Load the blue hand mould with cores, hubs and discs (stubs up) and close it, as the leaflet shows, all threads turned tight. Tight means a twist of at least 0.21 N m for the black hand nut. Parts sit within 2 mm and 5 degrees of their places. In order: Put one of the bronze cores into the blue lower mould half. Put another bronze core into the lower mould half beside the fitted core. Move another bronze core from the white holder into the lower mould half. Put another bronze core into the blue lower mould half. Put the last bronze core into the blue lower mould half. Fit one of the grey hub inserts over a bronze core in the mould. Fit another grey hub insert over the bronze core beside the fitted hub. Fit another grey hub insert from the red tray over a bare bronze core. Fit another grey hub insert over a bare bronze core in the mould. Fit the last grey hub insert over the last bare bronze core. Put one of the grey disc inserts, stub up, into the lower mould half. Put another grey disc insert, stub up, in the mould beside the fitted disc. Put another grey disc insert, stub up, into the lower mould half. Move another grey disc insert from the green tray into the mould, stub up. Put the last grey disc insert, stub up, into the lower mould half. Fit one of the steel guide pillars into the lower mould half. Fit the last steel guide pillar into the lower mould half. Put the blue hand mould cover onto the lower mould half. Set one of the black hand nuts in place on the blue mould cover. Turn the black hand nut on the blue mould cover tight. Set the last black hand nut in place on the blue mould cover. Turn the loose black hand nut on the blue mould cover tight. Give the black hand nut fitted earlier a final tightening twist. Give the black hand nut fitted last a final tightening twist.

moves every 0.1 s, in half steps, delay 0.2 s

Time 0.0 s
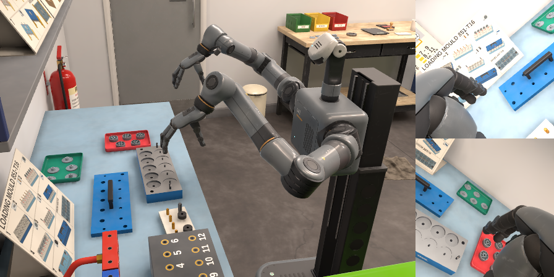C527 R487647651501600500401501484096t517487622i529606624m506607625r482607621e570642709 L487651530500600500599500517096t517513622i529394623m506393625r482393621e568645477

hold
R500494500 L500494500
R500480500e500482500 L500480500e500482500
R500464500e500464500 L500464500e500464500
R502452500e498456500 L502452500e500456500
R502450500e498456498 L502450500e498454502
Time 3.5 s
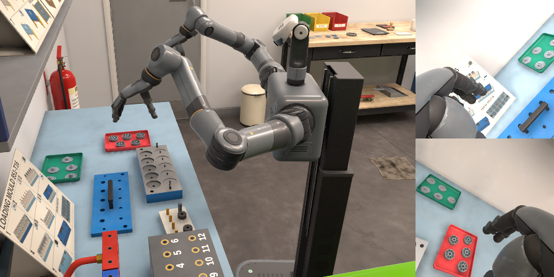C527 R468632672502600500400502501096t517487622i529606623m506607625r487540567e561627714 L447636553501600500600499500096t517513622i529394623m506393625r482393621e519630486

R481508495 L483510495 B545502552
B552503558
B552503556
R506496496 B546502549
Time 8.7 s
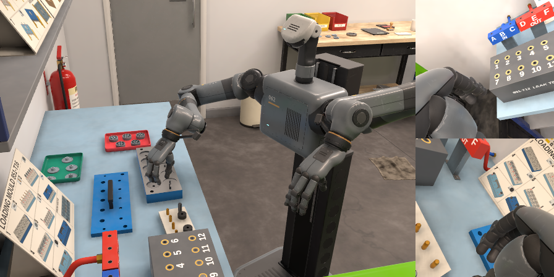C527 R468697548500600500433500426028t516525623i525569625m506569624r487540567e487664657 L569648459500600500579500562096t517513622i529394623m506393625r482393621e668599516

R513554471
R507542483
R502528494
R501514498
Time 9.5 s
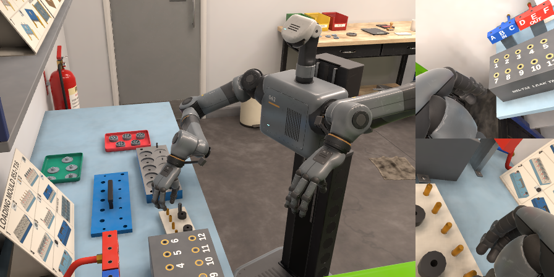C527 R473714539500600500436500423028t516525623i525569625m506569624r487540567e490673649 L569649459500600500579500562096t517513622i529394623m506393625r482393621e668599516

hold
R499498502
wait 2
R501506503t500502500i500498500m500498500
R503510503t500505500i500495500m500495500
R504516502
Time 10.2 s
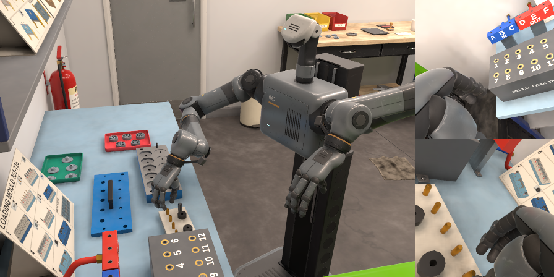C527 R473714539500600500436500423028t516525623i525569625m506569624r487540567e490673649 L569649459500600500579500562096t517513622i529394623m506393625r482393621e668599516

R504518502498498499500t500504500i500495500m500495500
R502520501t500504500i500495500m500495500e502502505
R500520500i500495500m500495500
R500516500t500504500i499495500m500495500
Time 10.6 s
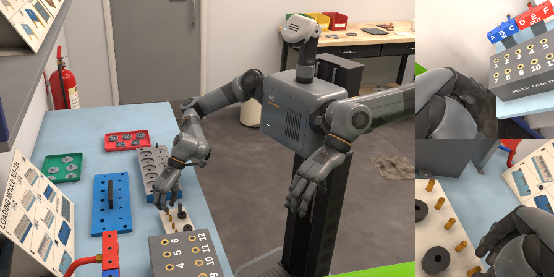C527 R473717539500600500436500423018t517529623i525564625m506564624r487540567e490674650 L569649459500600500579500562096t517513622i529394623m506393625r482393621e668599516

R500512500t500504500i499494500m500495500
Rt500504500i499494500m500495500
R500502500t500504500i499494500m500495500
Rt500504500m500495500
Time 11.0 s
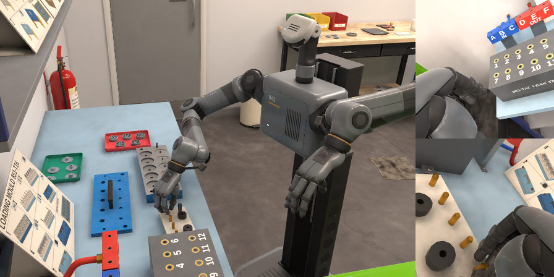C527 R473721539500600499437500423008t517534623i524558625m506558625r487540567e491675650 L569649459500600500579500562096t517513622i529394623m506393625r482393621e668599516

Rt500503499i500498499m500499499
R499492502t501507498i500497498m500498498r500500497
R499484502t501507497
R500474500t501508498i500496499m500495498r500500497
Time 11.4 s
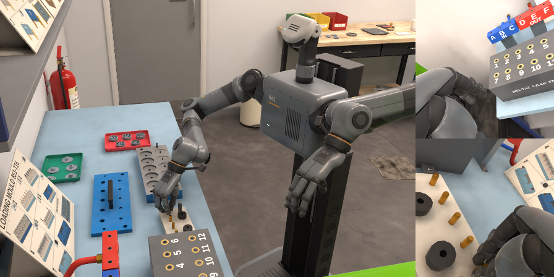C527 R473721539500600499437500423002t517535624i524553625m506554625r487540567e491675650 L569648459500600500579500562096t517513622i529394623m506393625r482393621e668599516

R502468501m500494498r500500497
R502450501r500500497
R500432500r500500497
R501412498r500500497
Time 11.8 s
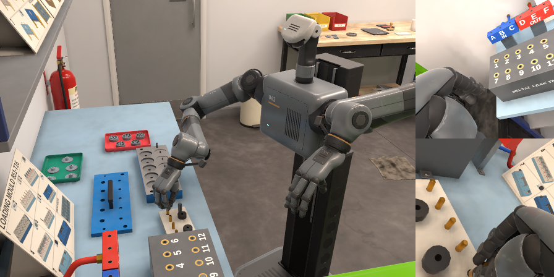C527 R473716540500600499437500423000t517537623i524553625m506555625r487540563e490673650 L569649459500600500579500562096t517513622i529394623m506393625r482393621e668599516

R501398498t500508497e480458491
R502392501r500501497e479452489
R500394504t500509497i500496498e481452489
R492402523
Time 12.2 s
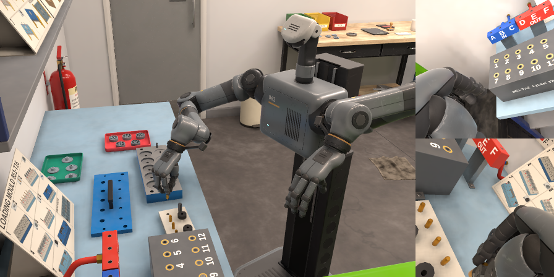C527 R473698539500600499437499423000t517537624i524552625m506554625r487540559e486666649 L569648459500600500579500562096t517513622i529394623m506393625r482393621e668599516

R487414545500500500500m500494497r500501499
R477444573499500502500t501509497
R469474593499500502500t501510497i500496499r500501499
R465492601497500501500
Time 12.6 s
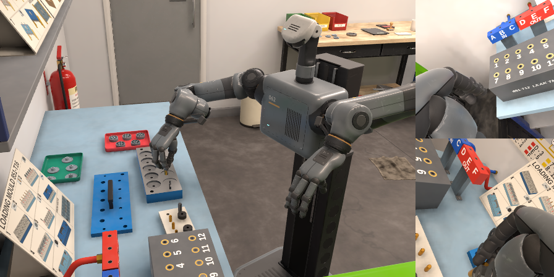C527 R472676544500600499437499423000t517537623i524552624m506554625r487541557e484656651 L569649459500600500579500562096t517513622i529394623m506393625r482393621e668599516

R465500601
R465502601499500502500
R466500599499500502500
R470500596
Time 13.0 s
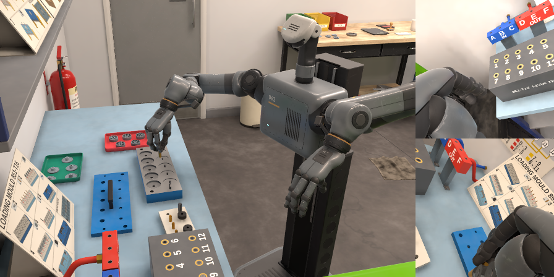C527 R464673566499600497437497423000t517537623i524552625m506554625r486542556e491651673 L569648459500600500579500562096t517513622i529394623m506393625r482393621e668599516

R471500592499500502500e563466566
R469500591e560522554
R467500597497500501500e555558539
R463500602
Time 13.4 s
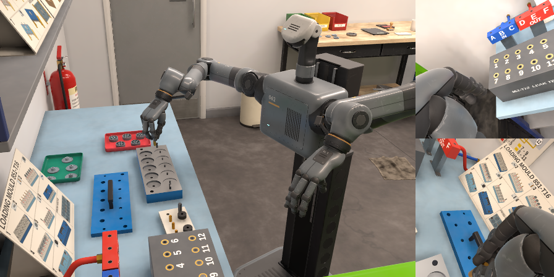C527 R457673587497600496437495423000t517537623i524552625m506554625r486542556e505641692 L569648459500600500579500562096t517513622i529394623m506393625r482393621e668599516

R463502606499500502500
R466502605
R465502602
R465508601500500500500
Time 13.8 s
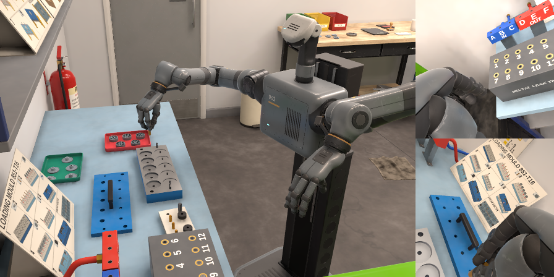C527 R450673609496600494437492422000t517537623i524552625m506554625r486542556e518654699 L569649459500600500579500562096t517513622i529394623m506393625r482393621e668599516

R467520597499500502500
R473548578
R481578550
R489596526e526528500
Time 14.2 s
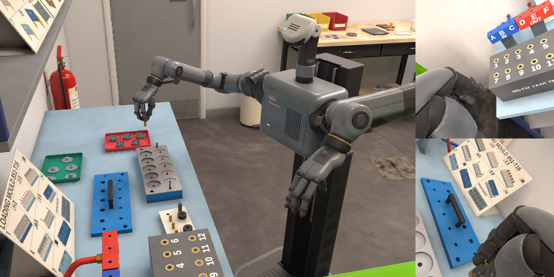C527 R442675631494600493437491422000t517537623i524552625m506554625r486542556e526663702 L569649459500600500579500562096t517513622i529394623m506393625r482393621e668599516

R497602507e526526500
R500600500e522524499
R500590500
R500566500
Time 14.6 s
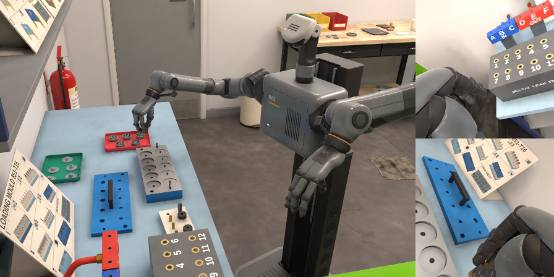C527 R440695638495600493437491423000t517537623i524552625m506554625r486542556e532669702 L569649459500600500579500562096t517513622i529394623m506393625r482393621e668599516

R500542500
R501520498
R501506498
hold
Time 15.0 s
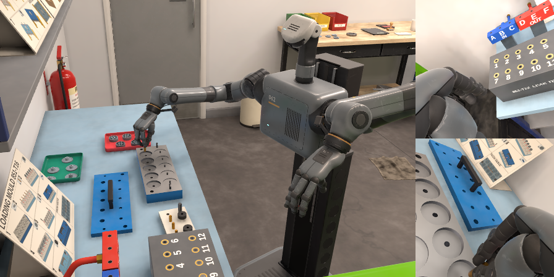C527 R440710638495600493437491423000t517537623i524552625m506554625r486542556e535673701 L569648459500600500579500562096t517513622i529394623m506393625r482393621e668599516

Rt500510497m500493496
hold
R500502500
R502504501
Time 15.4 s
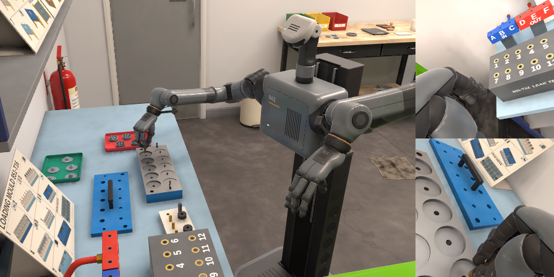C527 R440711638494600493437491423000t517537623i524552625m506554625r486542556e535673701 L569649459500600500579500562096t517513622i529394623m506393625r482393621e668599516

R502506501
R503508499
R503508499502500501500
R502506501
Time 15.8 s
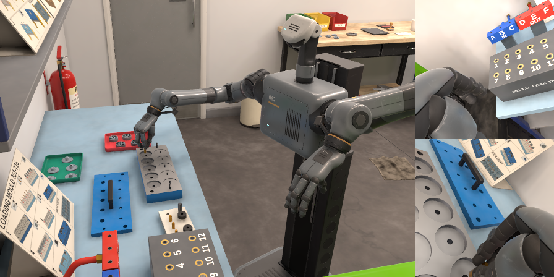C527 R440712638494600493437491423000t517537623i524552625m506554624r486542556e535674701 L569649459500600500579500562096t517513622i529394623m506393625r482393621e668599516

R500508500
R500510500
R500510500
R500510500
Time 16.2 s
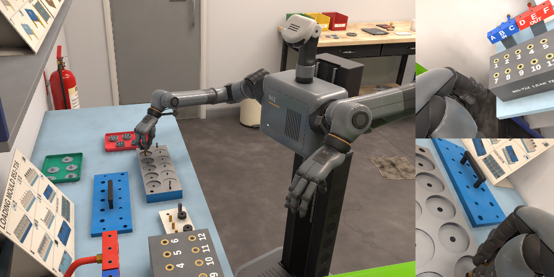C527 R440714638494600494437492422000t517537623i524552625m506554624r486542556e536674700 L569649459500600500579500562096t517513622i529394623m506393625r482393621e668599516

R500510500
R500510500
R500510500
R500510500
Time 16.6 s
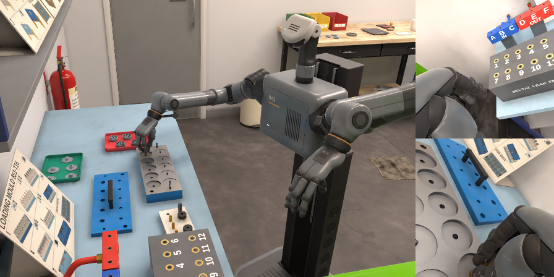C527 R440716638494600494437492422000t517537623i524552625m506554624r486542556e536675700 L569648459500600500579500562096t517513622i529394623m506393625r482393621e668599516

R500510500
R500510500
R500506500
R500502500
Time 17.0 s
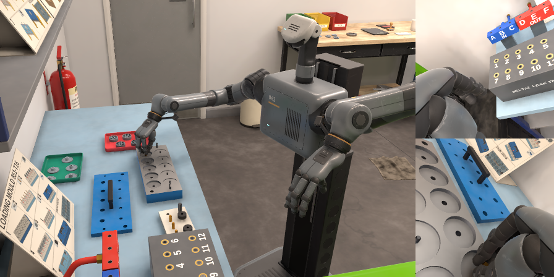C527 R440718638494600494437492423000t517537623i524552625m506554624r486542556e536676700 L569648459500600500579500562096t517513622i529394623m506393625r482393621e668599516

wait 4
R502502501
hold
hold
Rt500508497i500497499m500494497
Rt500503499i500499500m500497499
R500500500t500499500i500501500m500501500
R500498500t500499500i500501500
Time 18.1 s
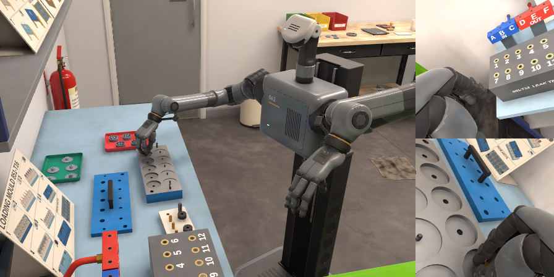C527 R440719638494600494437492423000t516537623i524552625m506555625r486542556e536676700 L569649459500600500579500562096t517513622i529394623m506393625r482393621e668599516

R500492500t500498500i500502500m500502500
R500482500t500498500i500502500m500502500
R500474500t500495500i501505500m500505500r500500501
R502468496t500491500i501513500m500510499r500499505
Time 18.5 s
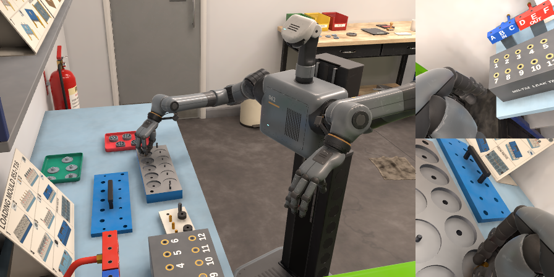C527 R440718638494600494437492422004t516535623i524554625m506557625r486542556e536676700 L569649459500600500579500562096t517513622i529394623m506393625r482393621e668599516

R505462483t500493500i501511499m500508499
R511462465501498498500t500496500i501507500m500505500r500499505
R521474437r500499505
R528492414503498499500r500499505
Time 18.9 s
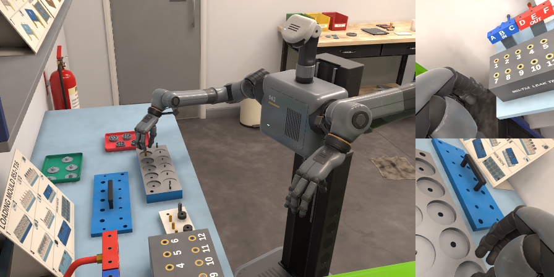C527 R441711636494600494437492422021t516528623i525565624m506566624r487541561e535674701 L569648459500600500579500562096t517513622i529394623m506393625r482393621e668599516

R532500405503496499500
R533500403501496498500
R533500403501496498500r500500501
R532500405501496498500
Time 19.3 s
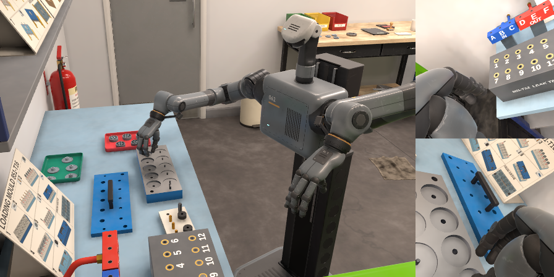C527 R447709617496600496439494421023t516527623i525566625m506566625r487540566e530674698 L569649459500600500579500562096t517513622i529394623m506393625r482393621e668599516

R532500405501496498500
R533500403
R532500405500496500500
R532500405501496498500
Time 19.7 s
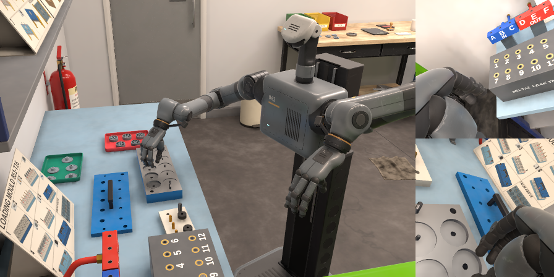C527 R455709596497600497441496419023t516527623i525566625m506566625r487540567e520676692 L569648459500600500579500562096t517513622i529394623m506393625r482393621e668599516

R530500404501496498500
R530500404501496498500
R532500405501496498500
R532502405
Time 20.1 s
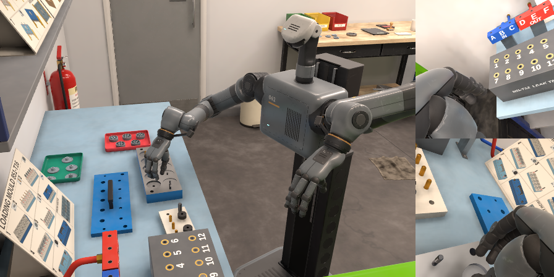C527 R462709574498600498444497417023t516527623i525566625m506566625r487540567e510681679 L569648459500600500579500562096t517513622i529394623m506393625r482393621e668599516

R532504405500496500500
R532506405501496498500
R532506405501496498500
R531508407
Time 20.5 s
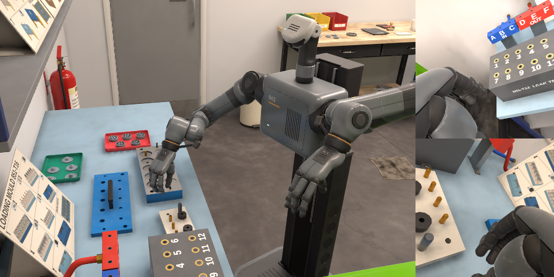C527 R469709553499600499446499416023t516527623i525566625m506566625r487540567e502686661 L569648459500600500579500562096t517513622i529394623m506393625r482393621e668599516

R527516418500496500500
R522522433
R513524460500498500500
R504524485
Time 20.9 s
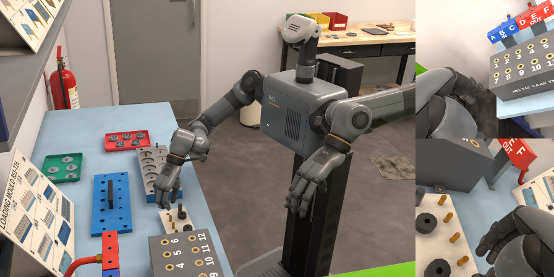C527 R475712534500600500448500414023t516527623i525566625m506566625r487540567e499688642 L569649459500600500579500562096t517513622i529394623m506393625r482393621e668599516

R501516498
hold
hold
hold
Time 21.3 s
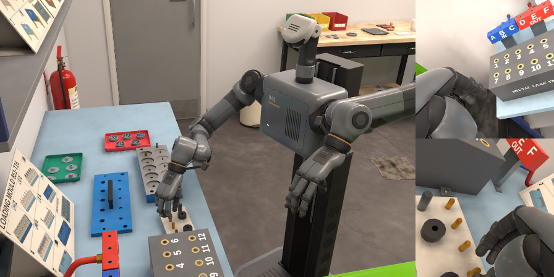C527 R477716530500600500449501414023t516527623i525566625m506566625r487540567e500689638 L569649459500600500579500562096t517513622i529394623m506393625r482393621e668599516

hold
hold
R499498502
hold
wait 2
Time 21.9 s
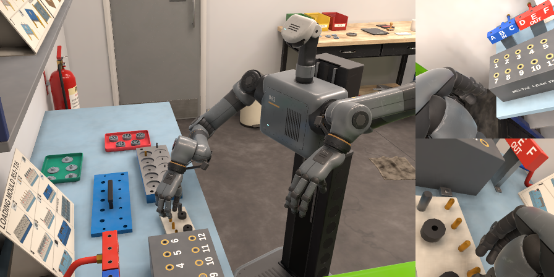C527 R477716530500600500449500414023t516527623i525566625m506566625r487540567e500689638 L569649459500600500579500562096t517513622i529394623m506393625r482393621e668599516

R498506499t501504500i499494500m500495500
R498512499
R498516499i499494500m500494500
R500518500t500503501i499494500m500494500
R502518501t500503501i499494500m500494500
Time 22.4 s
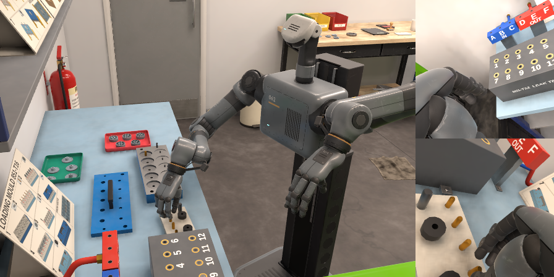C527 R476718530500600500449500414015t517530623i525561625m506562625r487540567e501690638 L569649459500600500579500562096t517513622i529394623m506393625r482393621e668599516

R500514500t500504500i499494499m500494499
R500508500t500506500i499494500m500494500
Rt500506500m500495500
Rt500503499i500499499m500500499
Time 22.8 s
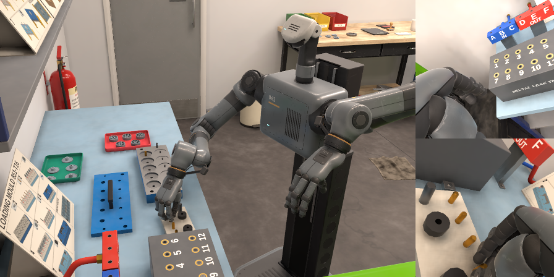C527 R476721530500600500449500414005t517534624i524554625m506555625r487540567e501691638 L569649459500600500579500562096t517513622i529394623m506393625r482393621e668599516

R499500502t500506498i500497498m500498498r500500499
R499494502t501510496i500496497m500496497r500500497
R500484500t501509497i500499498m500496498
R500474500t501507497m500497498r500500497
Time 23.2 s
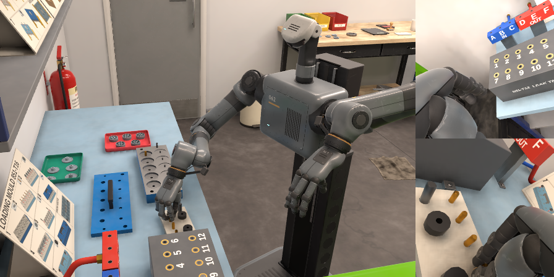C527 R476721530500600500449500414001t516535624i524551625m506554624r487540566e502691638 L569649459500600500579500562096t517513622i529394623m506393625r482393621e668599516

R499468502t501505498r500500497
R495458517m500496498r500500497
R488454538497500501500r500500497
R478464567
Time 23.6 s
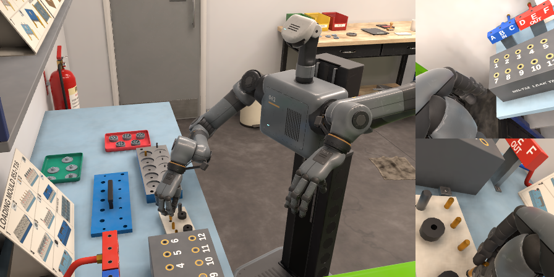C527 R476715531500600500449500414000t517537623i524552624m506555624r487540562e500690638 L569649459500600500579500562096t517513622i529394623m506393625r482393621e668599516

R469478591r500501497
R466488603497502501500
R467492603t500506498i500497499r500501498
R465494602499500502500t501508498i500496499m500495498r500501498
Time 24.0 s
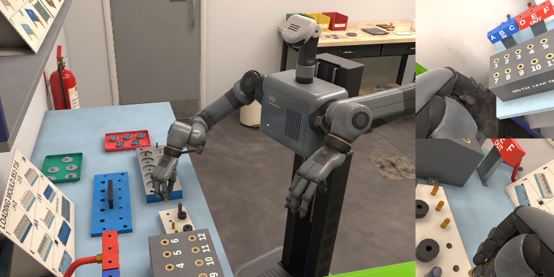C527 R470708547499600498449498414000t517537623i524552624m506555624r487541559e500687650 L569649459500600500579500562096t517513622i529394623m506393625r482393621e668599516

R466496601
R467500601500500500500t500505499i500498499m500496498r500501499
R467500603497500501500
R465500602
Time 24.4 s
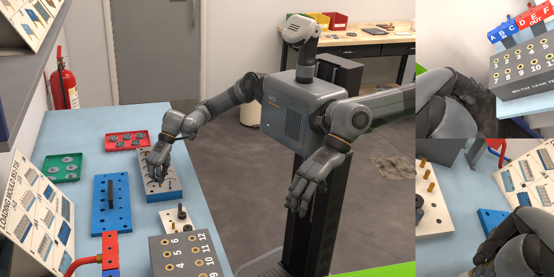C527 R463707569498600497448496415000t517537623i524552624m506554624r487542557e506683671 L569649459500600500579500562096t517513622i529394623m506393625r482393621e668599516

R465500601499502502500i500497499
R466500601499502502500
R465500602t500506498
R465500602499500502500
